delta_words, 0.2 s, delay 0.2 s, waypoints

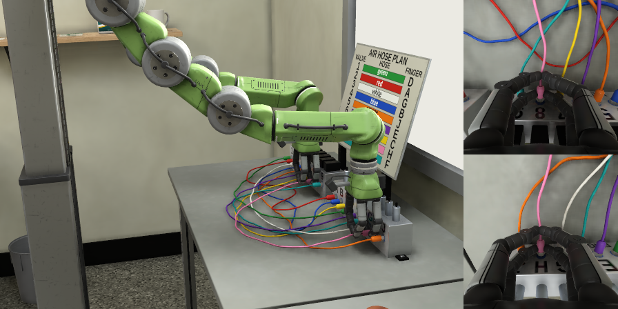R 287 582 1316, 0 100 0, -21 0 98, 0, tips 18 -7 144, 18 4 143, -18 11 146, -18 -12 146. L 201 582 1706, -1 100 0, -21 0 98, 0, tips 19 7 144, 18 -5 144, -18 -12 145, -18 11 145. Base. Camera 1429, -1 28 96, 100 4 0

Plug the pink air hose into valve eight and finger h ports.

R right 14 up 4 away 3 tipnear 1t500517491i500477486m500470484r500529484 L right 15 up 3 away 3 tipaway 0t500484491i500524485m500528484r500471484 B501500500
